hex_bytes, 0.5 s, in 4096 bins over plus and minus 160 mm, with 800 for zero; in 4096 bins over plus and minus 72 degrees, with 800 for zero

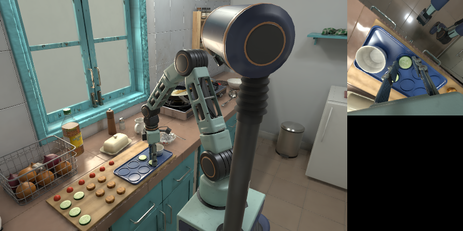R -107 703 974, 0 100 0, 31 0 -95, 46. Base. Camera 750, 0 42 91, 100 0 0

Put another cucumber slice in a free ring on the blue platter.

8017FA803800800800A5A800800800
